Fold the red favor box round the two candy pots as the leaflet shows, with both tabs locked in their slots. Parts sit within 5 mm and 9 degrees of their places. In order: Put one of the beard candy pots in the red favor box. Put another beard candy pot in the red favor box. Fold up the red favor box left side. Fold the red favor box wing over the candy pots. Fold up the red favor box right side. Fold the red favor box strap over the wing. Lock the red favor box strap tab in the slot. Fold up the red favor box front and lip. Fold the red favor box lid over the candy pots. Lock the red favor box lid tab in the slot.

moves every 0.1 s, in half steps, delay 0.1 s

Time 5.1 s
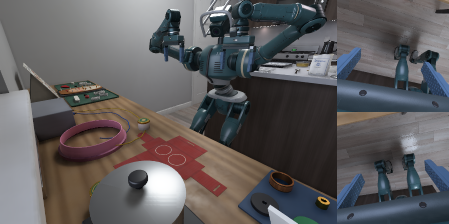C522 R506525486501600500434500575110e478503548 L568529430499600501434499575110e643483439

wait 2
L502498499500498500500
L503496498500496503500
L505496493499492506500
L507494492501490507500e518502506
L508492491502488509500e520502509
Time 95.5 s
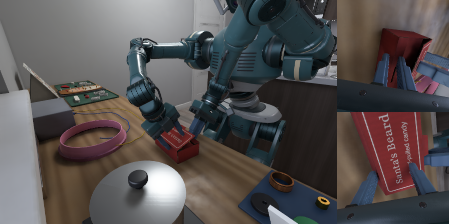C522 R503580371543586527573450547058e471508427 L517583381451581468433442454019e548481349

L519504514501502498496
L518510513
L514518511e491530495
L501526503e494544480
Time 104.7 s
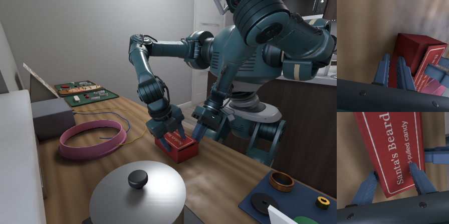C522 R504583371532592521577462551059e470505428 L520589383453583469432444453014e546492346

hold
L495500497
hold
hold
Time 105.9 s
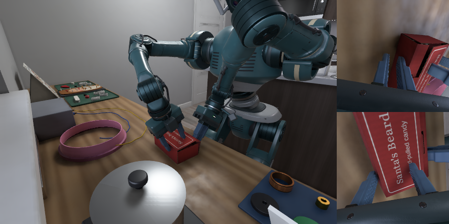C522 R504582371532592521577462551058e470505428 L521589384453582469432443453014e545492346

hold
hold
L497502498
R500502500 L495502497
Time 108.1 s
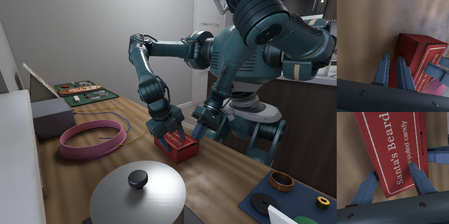C522 R503583371530593520578464551059e470505428 L520589383453583469432444453014e546492346

hold
L497502498
hold
hold
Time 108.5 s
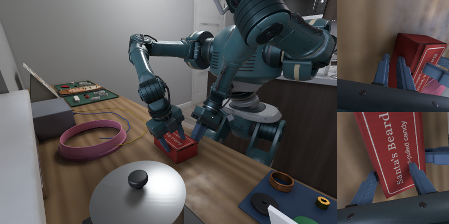C522 R503583371530593520578464551059e470505428 L519589383453583469432444453014e546492345

R503504502
R503506502
R503508502
R503510502
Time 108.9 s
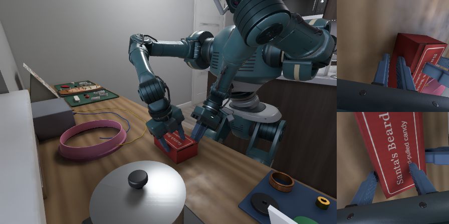C522 R503583371530593520578464551059e470505428 L519589383453582469432443453014e546492345

hold
R503510502
hold
hold
R502504501500500500507 L500500500
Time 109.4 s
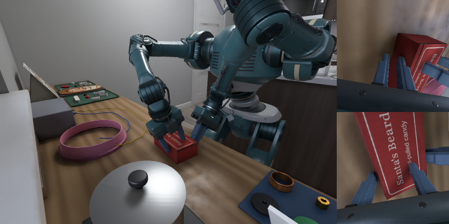C522 R503584371530593520578464551059e470505428 L519589383453582469432443453014e546492345

R498500499 L505500503
R497496498 L509500505
R495492497499500502500 L509500508499500497500
R495494497
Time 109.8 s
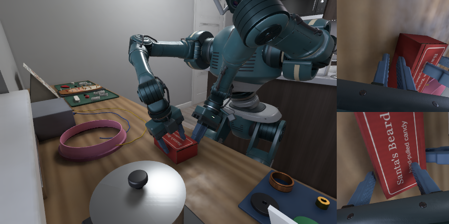C522 R503583371530593520578464551066e470505428 L520589383453582469432443453014e546492346

hold
hold
hold
R487460502501500498500 L520476498502500497500
R475424506 L539452493507500492511
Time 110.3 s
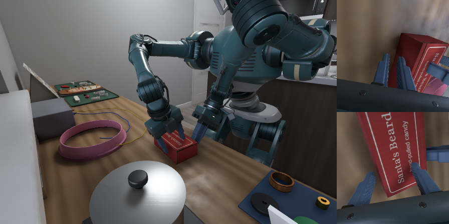C522 R502583370530593520578464551066e470505428 L521589384454583469432444453014e545492346

R468414518501502498500e489452533 L546440481509500489500e555434459
R467422531502502497500e487452541 L547438468509500485524
R463432545e481460554 L549440455509500482500
R460442558 L544446450510500483527
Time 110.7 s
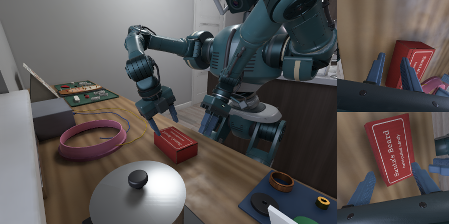C522 R496566374532593520578462550066e468495435 L530577380460588474428452450033e557479338

R455452566498500503500 L526468469
R457464567498500508500 L508490491502500497500
R470480545
hold
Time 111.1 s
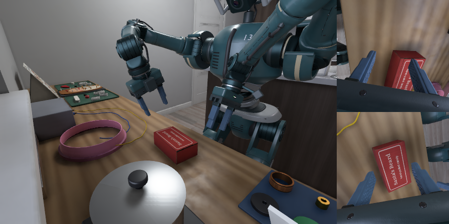C522 R487555388529594519579465551066e463489451 L536569373467592479424461448060e572471330

R500500500500498500500
hold
R500500500500500500500
hold
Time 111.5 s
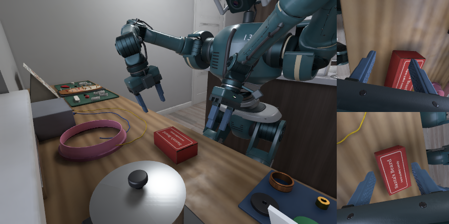C522 R485554390528594519579466551066e463488454 L536569373467592479424461448060e572471330

hold
hold
hold
hold
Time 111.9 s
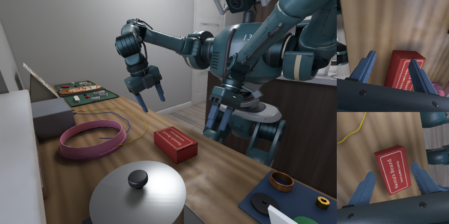C522 R485554390528594519579466551066e463488453 L536569373467592479424461448060e572471330

hold
hold
hold
hold
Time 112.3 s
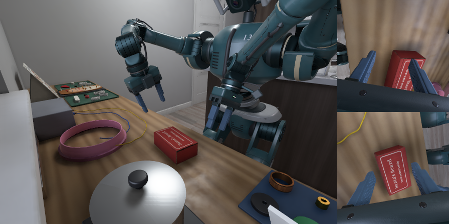C522 R485554390528594519579466551066e463488453 L536569373467592479424461448060e572471330

hold
hold
hold
hold
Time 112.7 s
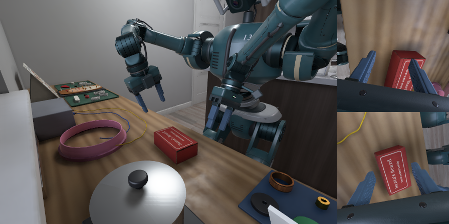C522 R485554390528594519579466551066e463488453 L536569373467592479424461448060e572471330

done
